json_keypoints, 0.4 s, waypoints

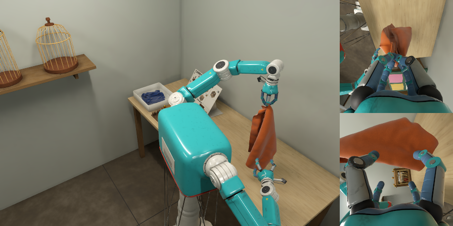R 380 -140 264, 50 86 -14, -65 27 -71, 89, tips 0 -52 123, 51 0 123, 0 51 123, -51 0 123. L 467 34 552, 1 0 -100, 63 78 0, 1, tips 0 3 124, 6 0 124, 0 -11 122, -11 0 122. Base. Camera -420 -893 1353, 26 76 -59, 94 -34 -2
{"right": {"points": [320.5, -243.2, 280.4, 415.9, -154.9, 302.7, 344.4, -125.8, 225.2], "thumb": [0.0, -51.6, 123.0], "index": [51.3, 0.0, 123.4], "middle": [0.0, 51.2, 122.9], "ring": [-51.1, 0.0, 123.2]}, "left": {"points": [466.0, 34.9, 672.1, 473.3, 42.6, 552.1, 460.0, 26.0, 552.1], "thumb": [0.0, 3.5, 123.6], "index": [6.2, 0.0, 124.4], "middle": [0.0, -11.2, 122.0], "ring": [-11.3, 0.0, 121.6]}, "base": [0.0, 0.0, 0.000]}

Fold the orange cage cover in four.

{"right": {"points": [320.6, -243.3, 280.3, 416.0, -155.0, 302.7, 344.5, -125.9, 225.1], "thumb": [0.0, -51.4, 123.0], "index": [51.6, 0.0, 123.4], "middle": [0.0, 51.5, 122.9], "ring": [-51.2, 0.0, 123.2]}, "left": {"points": [465.9, 34.7, 672.1, 472.9, 42.0, 552.1, 460.4, 26.4, 552.0], "thumb": [0.0, -20.3, 106.0], "index": [-27.1, 0.0, 96.1], "middle": [0.0, 18.0, 100.3], "ring": [16.5, 0.0, 100.8]}}
